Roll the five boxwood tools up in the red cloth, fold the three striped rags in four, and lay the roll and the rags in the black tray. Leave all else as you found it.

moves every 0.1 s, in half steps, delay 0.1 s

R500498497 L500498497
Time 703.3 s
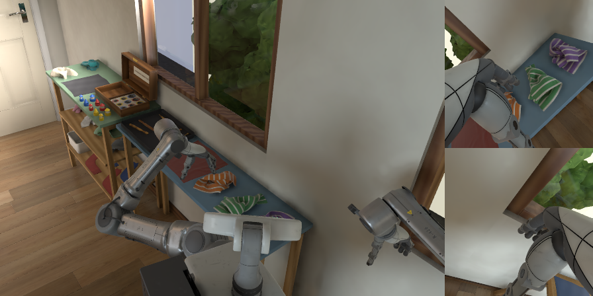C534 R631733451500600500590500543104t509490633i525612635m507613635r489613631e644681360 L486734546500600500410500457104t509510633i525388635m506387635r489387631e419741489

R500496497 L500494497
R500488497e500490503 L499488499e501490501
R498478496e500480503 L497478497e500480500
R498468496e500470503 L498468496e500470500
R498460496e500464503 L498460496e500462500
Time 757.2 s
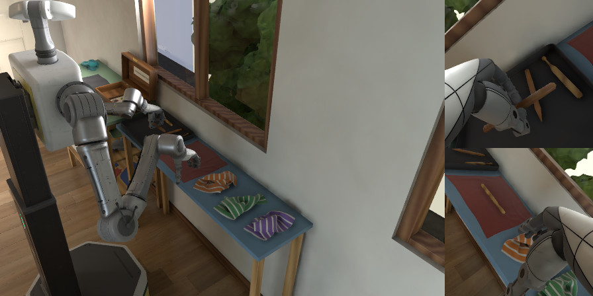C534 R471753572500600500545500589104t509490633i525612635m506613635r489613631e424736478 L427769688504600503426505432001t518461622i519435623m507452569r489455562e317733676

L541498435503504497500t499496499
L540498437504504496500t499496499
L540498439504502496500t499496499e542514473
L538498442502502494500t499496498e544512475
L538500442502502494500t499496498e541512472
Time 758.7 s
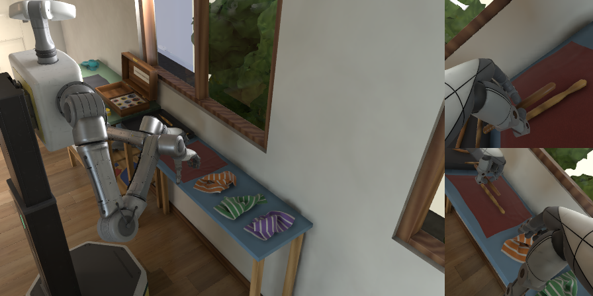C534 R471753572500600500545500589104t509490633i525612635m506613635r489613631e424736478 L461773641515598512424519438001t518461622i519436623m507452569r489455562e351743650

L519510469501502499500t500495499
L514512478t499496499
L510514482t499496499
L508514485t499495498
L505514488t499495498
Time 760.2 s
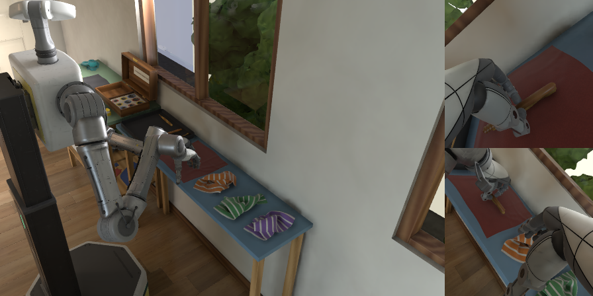C534 R471753572500600500545500589104t509490633i525612635m506613635r489613631e424736478 L468779633516598513423520439001t518461622i519436623m507452569r489455562e357743642

Lt499495499
Lt499495498
Lt499495498
Lt499495498
L497502500t499496499
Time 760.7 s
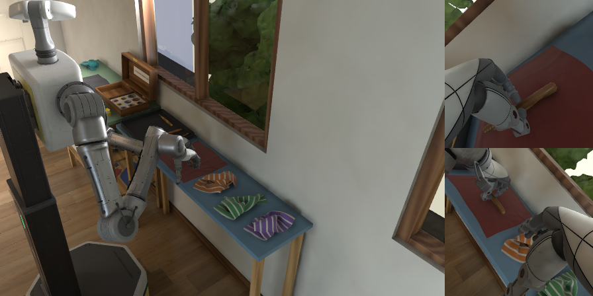C534 R471753572500600500545500589104t509490633i525612635m506613635r489613631e424736478 L467779633516598513423520439001t518461622i519436623m507452569r489455562e357744642

L497508500t499496499
L497512500t499496499e500498506
L497514500t499495498
L497510500t499495498
Lt499495498
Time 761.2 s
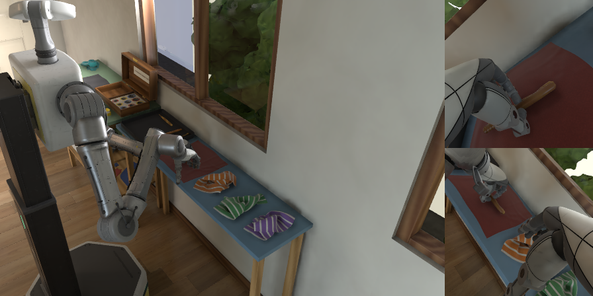C534 R471753572500600500545500589104t509490633i525612635m506613635r489613631e424736478 L467782633516598513423520439001t518461623i519436623m507452569r489455562e357743643

L497500500t499495498
Lt499495498
Lt499496498
Lt499498499i500502499
Lt500500501i500500501
Lt500500501i500499500
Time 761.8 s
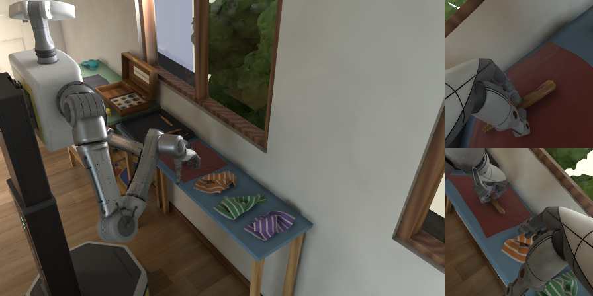C534 R471753572500600500545500589104t509490633i525612635m506613635r489613631e424736478 L467783633516598513423520439001t518462622i519436623m507452569r489455562e357743642

Lt500501500
Li500498500
Lt500501499i500498500
Lt499505499i499494500m500500501
Lt499507500i499491501m500501505r500501504
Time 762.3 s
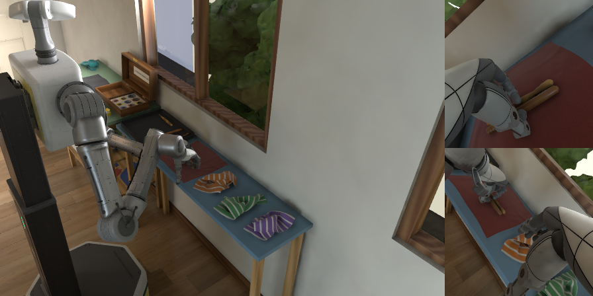C534 R471753572500600500545500589104t509490633i525612635m506613635r489613631e424736478 L467783633516598513423520439004t517463622i519434623m507452569r489455562e357743642

Lt499506500i499492501m500501507r500501506
Li499497500m500500507r500501506
Lm500500506r500501505
Li500502500
Lr500500502
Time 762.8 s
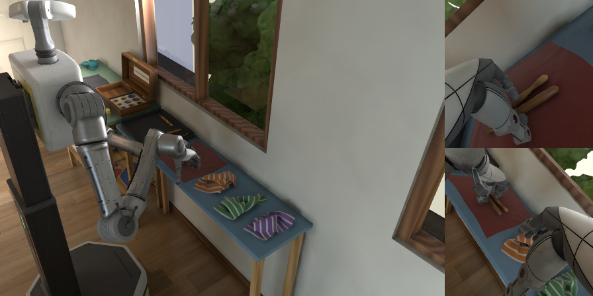C534 R471753572500600500545500589104t509490633i525612635m506613635r489613631e424736478 L467783633516598513423520439014t516470622i517426623m507453579r489456570e357743642

Lr500500501
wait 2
L497494500
L497488500499502501500
L497482503497504503500
L496476504497504503500
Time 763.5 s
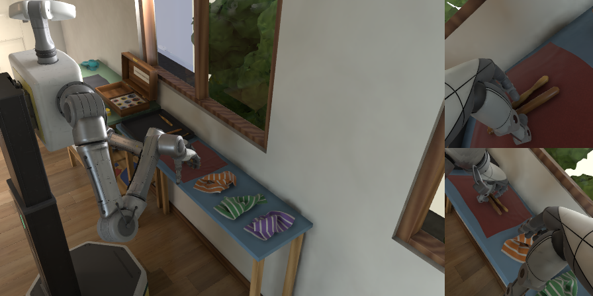C534 R471753572500600500545500589104t509490633i525612635m506613635r489613631e424736478 L467781633515598512423519440013t516470622i518428624m507453580r489457571e357743643

L496472504497506503500
L498470506496506504500
L496472507496508504500
L496476507496508504500
L494482510499510504500
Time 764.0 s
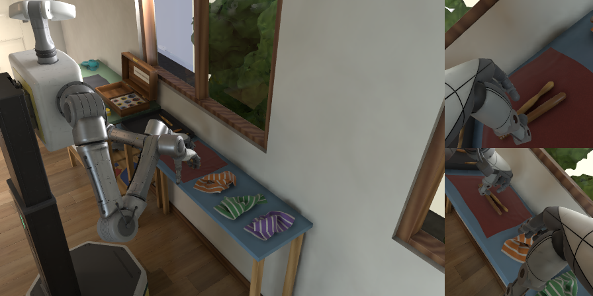C534 R471753572500600500545500589104t509490633i525612635m506613635r489613631e424736478 L467775634512599508419515444013t516470622i518428624m507453580r489457571e357742646

L494484513499512504500
L491488519498516506500
L487488523496518504500e491486546
L485488529498522506500
L484486534498526506500
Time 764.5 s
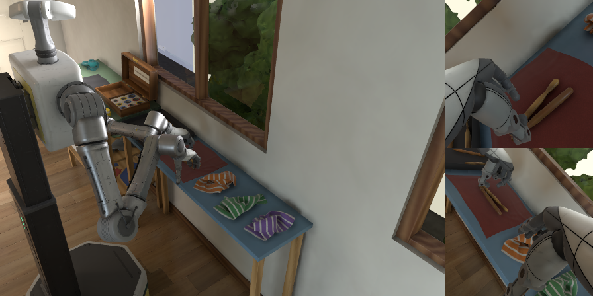C534 R471753572500600500545500589104t509490633i525612635m506613635r489613631e424736478 L465772638509600505411510455013t516470622i518428624m507453580r489457571e356740653

L484488536498528506500
L482488538498530506500
L480490541498532506500
L480490544498534506500
L479490545499534504500
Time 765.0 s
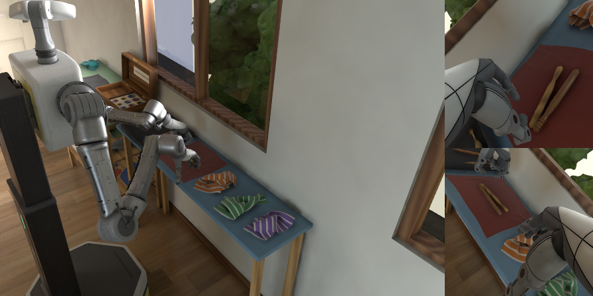C534 R471753572500600500545500589104t509490633i525612635m506613635r489613631e424736478 L460769648504600502402504480013t516470622i518428624m507453580r489457571e351734669

L479492545499532504500
L479492545497532503500
L480494544497532503500
L481496542499532504500
L483496541500530503500
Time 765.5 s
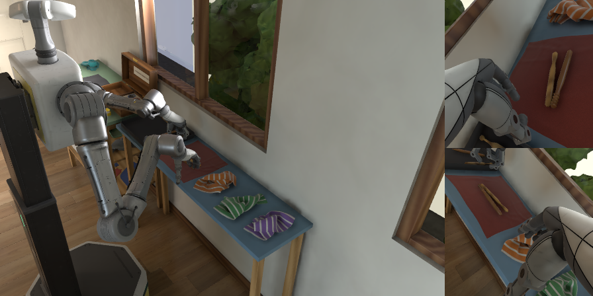C534 R471753572500600500545500589104t509490633i525612635m506613635r489613631e424736477 L455768660501600500401501510013t516470622i518428624m507453580r489457571e345722686

L483496541499528501500e493444550
L481500542499528501500
L483500546499532501500
L482500548499534501500
L482500551499534499500
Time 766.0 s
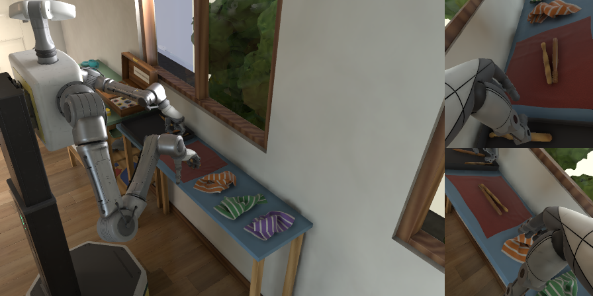C534 R470753572500600500545500589104t509490633i525612635m506613635r489613631e424736477 L450768671499600500407499538013t516470622i518428624m507453580r489457571e343708698

L482502551499534499500
L480502552500534500500
L480502552500534500500
L482504548499532501500
L483504546499530501500
